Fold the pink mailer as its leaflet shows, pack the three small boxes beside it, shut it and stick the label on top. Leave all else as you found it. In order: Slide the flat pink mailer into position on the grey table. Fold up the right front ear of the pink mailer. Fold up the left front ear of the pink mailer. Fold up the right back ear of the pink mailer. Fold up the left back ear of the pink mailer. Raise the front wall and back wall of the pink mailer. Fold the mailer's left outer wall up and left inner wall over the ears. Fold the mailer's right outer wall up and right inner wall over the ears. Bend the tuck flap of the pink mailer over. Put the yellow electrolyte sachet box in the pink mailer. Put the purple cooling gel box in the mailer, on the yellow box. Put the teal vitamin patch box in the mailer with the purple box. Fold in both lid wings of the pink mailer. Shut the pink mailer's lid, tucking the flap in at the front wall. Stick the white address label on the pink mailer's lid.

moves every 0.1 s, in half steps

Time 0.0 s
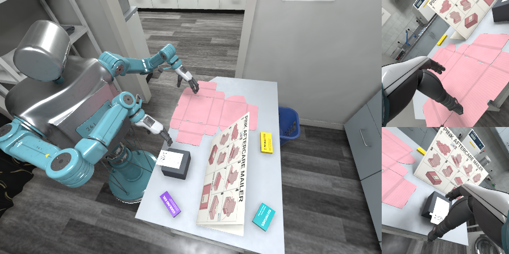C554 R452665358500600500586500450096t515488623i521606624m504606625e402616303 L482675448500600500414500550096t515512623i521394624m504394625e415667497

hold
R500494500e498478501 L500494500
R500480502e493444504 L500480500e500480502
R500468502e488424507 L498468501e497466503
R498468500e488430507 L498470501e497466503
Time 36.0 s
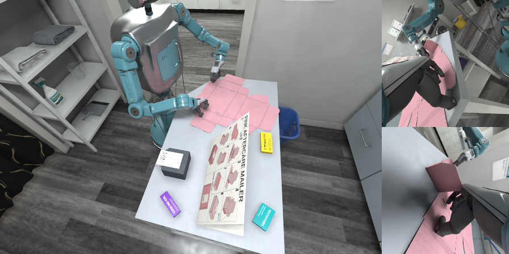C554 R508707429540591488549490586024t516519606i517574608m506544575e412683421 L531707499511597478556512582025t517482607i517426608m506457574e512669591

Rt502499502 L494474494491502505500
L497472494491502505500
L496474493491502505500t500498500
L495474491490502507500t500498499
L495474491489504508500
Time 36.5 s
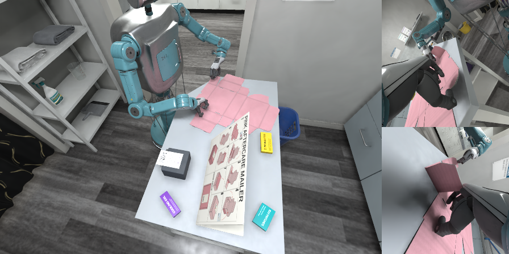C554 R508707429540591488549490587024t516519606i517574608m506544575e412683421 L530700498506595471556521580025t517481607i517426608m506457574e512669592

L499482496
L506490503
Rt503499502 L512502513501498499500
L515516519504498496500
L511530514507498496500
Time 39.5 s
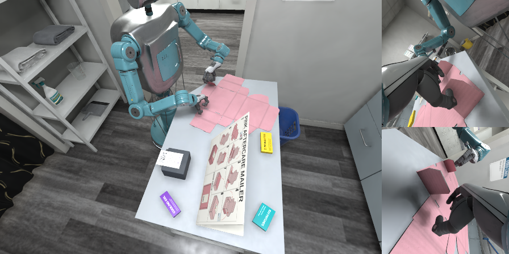C554 R508698429540591488549489587026t520518608i517574608m506544575e414682419 L518693480493592461565534568024t517481606i517426608m506456574e514675576

R500432500t496502499 L534452547520474486500
R500438500 L540462550520474486500
R500462500t498501499e517494495 L525480534513484490500
R500486500 L508494511
hold
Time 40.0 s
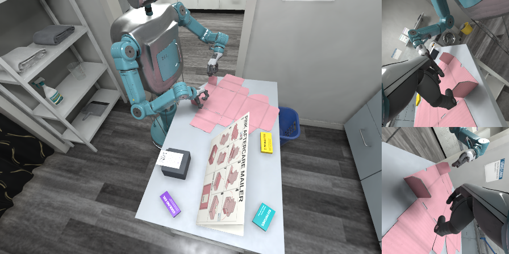C554 R508688429540591489549489586024t516520606i517574608m506544575e418680416 L525687488506596471556520580024t516481606i517426608m506456574e518669583

hold
hold
R506500494 L507498499
R533494465 L541492488499500496500
R564492433 L577488476497498489500
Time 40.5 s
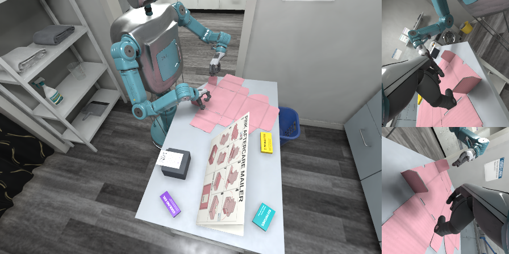C554 R512687424540591489549489587024t516520606i517574608m506544575e421679415 L531685487509595471556520580024t516481606i517426608m506456574e519668582

R579506415 L597496471499498487500
R581526414 L600506471499498487500
R574548421 L598514472497498489500
R564560431499500499500 L598520472497498489500
R538544458 L597526471497498489500
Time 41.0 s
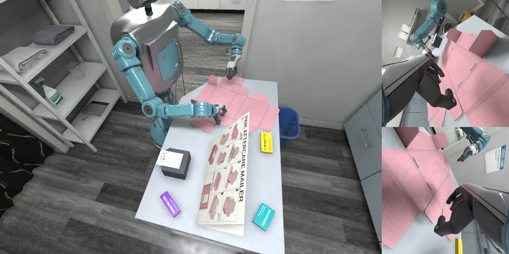C554 R530696405540591489549489587024t516520606i517574608m506544575e438670410 L555688480518594469557516581024t516481606i517426608m506456574e527665570

L595532472497498489500
L590544475497498486500
L580550479497496486500
R501502499 L548534487
hold
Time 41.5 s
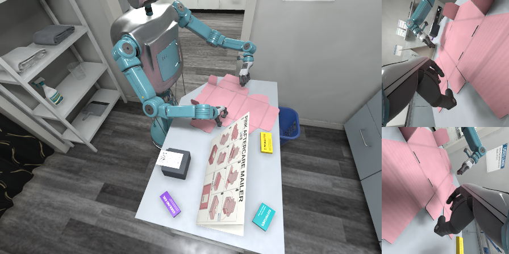C554 R532698403541591489549489587024t516520606i517574608m506544575e439669410 L577698473527591468557512581024t516481606i517426608m506456574e531662557

L500500500500500497500
R499500501
R500504500 L500506500
R501526501 L499528499
R503548503 L497548497
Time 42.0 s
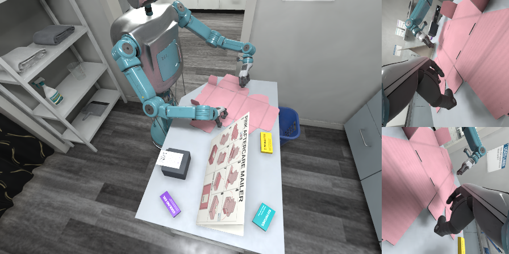C554 R532701403541591489549489587024t516520606i517574608m506544575e439669410 L576702473528591468557511581024t516481606i517426608m506456574e531663557

R501546501 L497544497
R501530501 L499530499
R501518504 L497518497
R503512506 L497510494
R505504509 L495504491
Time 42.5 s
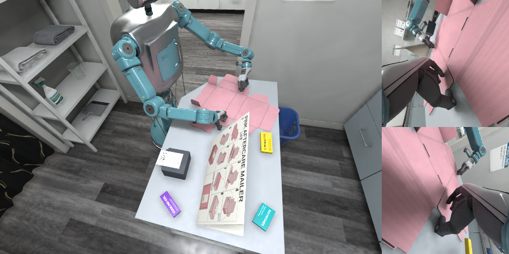C554 R533708404541591489549489587024t516520606i517574608m506544575e439671412 L576708472528590468557511581024t516481606i517426608m506456574e529665555

R507502510 L493502490
R505498511 L495500491
R501494510t501500501 L493494493t501500501
R501486510504498499500 L492484494497502503500t501499500
R501476507507496496500 L493476496493504504500
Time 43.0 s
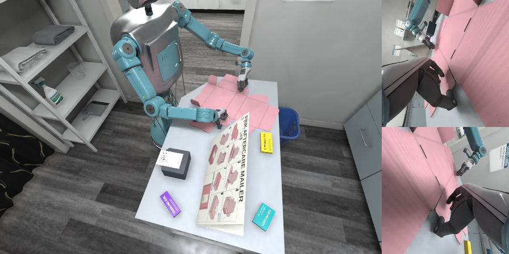C554 R533706406541591490548488587026t517517608i517574608m506544575e439671413 L574706471527590467557512581026t517482608i517426608m506456574e529665555

R503472509509494495500t500502499 L494472494491504505500
R504474510509494495500t500503498 L493474493490504507500t500497498
R505474511510494493500 L493474490490506507500
R507476513510494493500t500504498 L492476489490506507500t500496498
R505480511509496495500t500504498 L492480489491504505500
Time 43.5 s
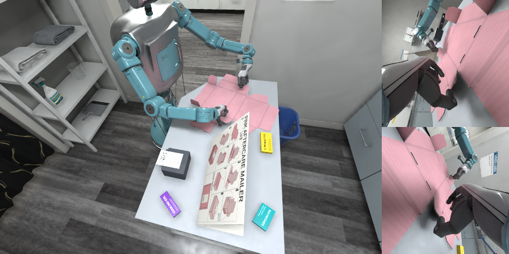C554 R534699407546589499543479588026t517518607i517574608m506544575e440670412 L573699470521589459560522577025t517481606i517426608m506456574e530664555

R503484506507496496500 L496486493493504504500
R497496491503498500500t501504498 L506496506497502503500t501497499
R492504480499502501500 L515504516501498499500
R493504481t500501500 L514504514t500499500
R496500493t499498501 Lt500501501
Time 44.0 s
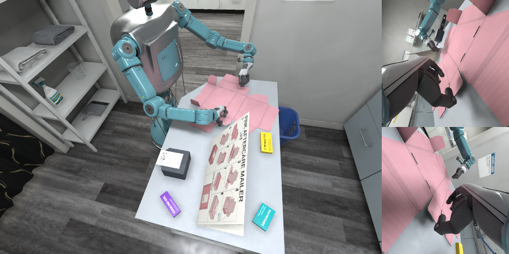C554 R533698405547589500543478587022t517522605i517574608m506544575e440669411 L575698472521588458560522577022t517478605i517426608m506456574e530663555

L501500501t499502501
R500500500
Rt500499501
hold
R500500500499500501500 L476502504504498499500
R499498499496502504500 L433508511511496495500
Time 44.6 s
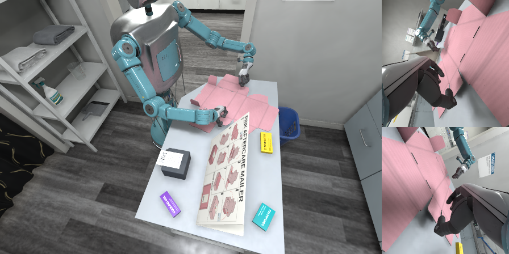C554 R533698404546589499543478588024t516519607i517574608m506544575e440669410 L573699472521589459560521578024t516480606i517426608m506456574e529664557

R496496496491506505500e499504504 L409518515514494492500
R496498496491506505500 L418530513510494493500
R497500497491504505500 L446538507507496496500
R497502497491504505500 L477538502
R497514497493504504500 L496526501
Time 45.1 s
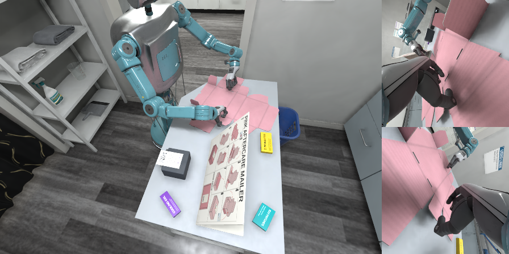C554 R532698403541591490548487587024t516519607i517574608m506544575e439669411 L557706475528591468557511581024t516480606i517426608m506456574e522671567

R500540500 L500512500
R501550501 L500508500
R501540501
R503522503 Lt502501501
R504512504
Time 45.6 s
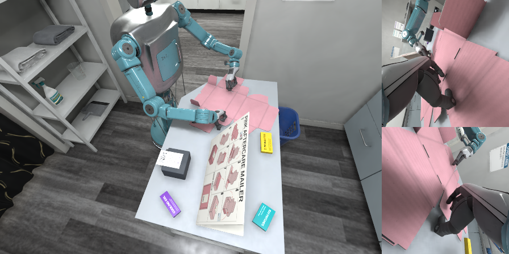C554 R532707404541591489549489587024t517519607i517574608m506544575e439671413 L557707475528591469557511581023t515480606i517426608m506456574e521671567

R504508507
R507506510
R505502511
R501496510
R500488508503500500500
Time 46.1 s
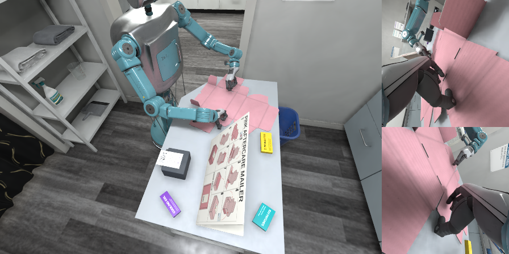C554 R533707405541591488549489587025t516519607i517574608m506544575e439672413 L557707475528591469557510581024t516480606i517426608m506456574e521671567

R503480509506498497500 Lt503501502
R503474509509496495500t501502499
R503474509510494493500
R504474510510494493500
R505476511511494495500t501503498
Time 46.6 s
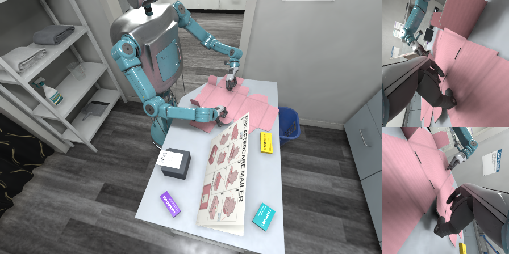C554 R533701407545589496545481587025t516518607i517574608m506544575e439671413 L557707475528591469557510581024t516480606i517426608m506456574e522671567

R505480509509496495500
R503486503506496497500t501503498 Lt502501501
R497496494503498500500
R493508481497502503500t502501500
R492520477493504504500t500500501
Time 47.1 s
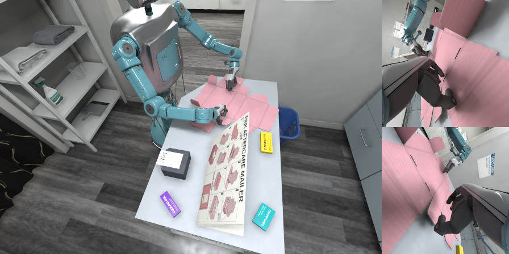C554 R533699406546589500543478587022t517521605i517574608m506544575e440670412 L557707475528591469557510581024t516480606i517426608m506456574e522671567

R495532486491504505500t499499501
R500536497493504504500
R506532506494504503500
R511522514494502503500
R518508524496502504500
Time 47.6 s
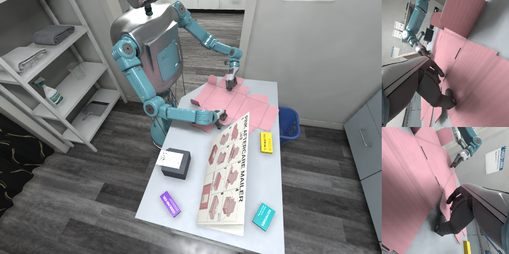C554 R533707405543590492547485587024t516520606i517574608m506544575e439671413 L557707475528591469557510581024t516480606i517426608m506456574e522671567

R521494530494504506500
R522482532490506507500
R521472527489506505500
R518466524491504505500
R518468527496502501500
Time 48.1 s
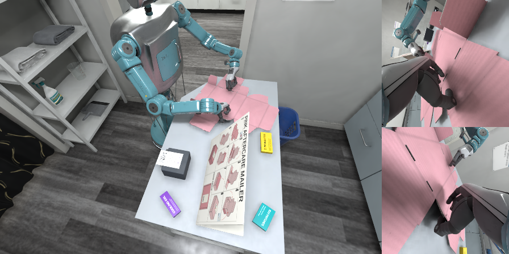C554 R538701412538591484551494586024t516520606i517574608m506544575e443671415 L557707475528591469557510581024t516481606i517426608m506456574e522671567

R519472529503502494500
R521478530509502489500
R521482530512502483500t500499500e493508504 Lt503501501
R521488533513502479500e487512504
R521496533515502478500e486516511
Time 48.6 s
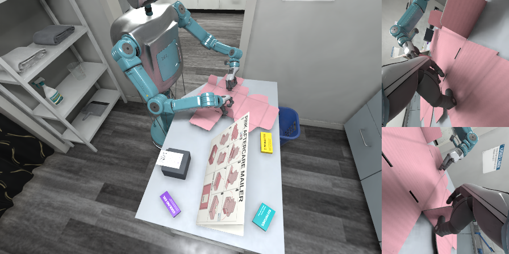C554 R543695421548587489551482584025t517519607i517574608m506544575e443672417 L557707475528591469557510581024t516481606i517426608m506456574e522671567

R522506534516502476500t500501500e486518514
R522518534516500473500e481518512
R515526527513500476500e483514511 Lt504501501
R511526517509500486500e491508508
R508522511t500501500e500504506
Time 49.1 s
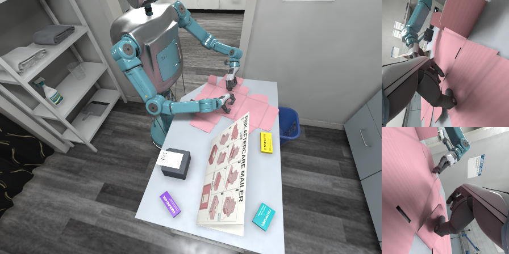C554 R548699429564577499547462580024t516519606i517574608m506544575e440676420 L557707475528591469557510581024t517480606i517426608m506456574e522671567

R507520510501498499500e503502506
R503506503500498500500 L499500501
R496484493499498504500 L499486501
R488462481496496513500 L500462500t503501501
R482444473494492520500 L501438499t499500500
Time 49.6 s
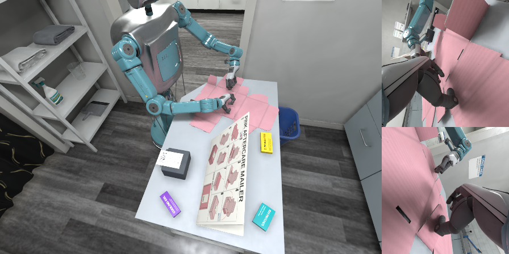C554 R548697428561579500546465582023t516520606i517574608m506544575e440674418 L557703475528591469557511581025t520481607i517426608m506456574e523670567

R471440456490490524500 L500428500t497499500
R460446436488490528500 L500426500t496499499
R463462441490492524500t500499500 L500442500
R481484469 L500474500
R496498493499498504500
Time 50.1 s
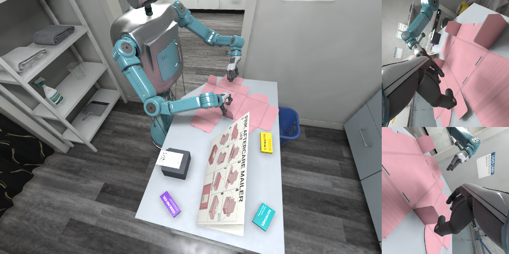C554 R540686416545589497545480587024t516520606i517574608m506544575e442664406 L557688475528591468557511581024t517480606i517426608m506456574e527666567

hold
hold
hold
R455504510494502503500 L517508498
R413510520490504507500 L535518496
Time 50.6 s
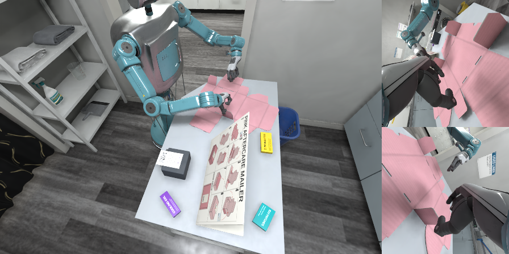C554 R536687417544590495546483587024t516519606i517574608m506544575e439665406 L558689475528591468557511581024t516480606i517426608m506456574e527666567

R413524520491504505500 L541520497
R438542513493502504500 L542522498
R467566506 L542524498
R489580503 L541522497499498499500
R499572501 L541522497
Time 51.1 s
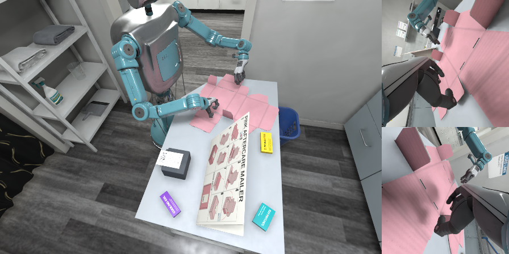C554 R522700419541591489548489587024t516519606i517574608m506544575e424672406 L570695474528591468557512581024t516480606i517426608m506456574e529664562

R501554501 L540524498
R500530500 L527538496
R500512500 L513548496
R499508499 L503544497
L500534500
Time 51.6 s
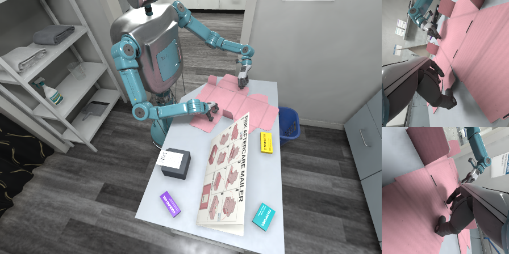C554 R522707420541591489548489587024t516520606i517574608m506544575e424673408 L575704473528590468557512582024t516480606i517426608m506456574e529664557

L500524497
L497516494
Rt502500501 L495510491
L493504490
Rt502499501 L493502490
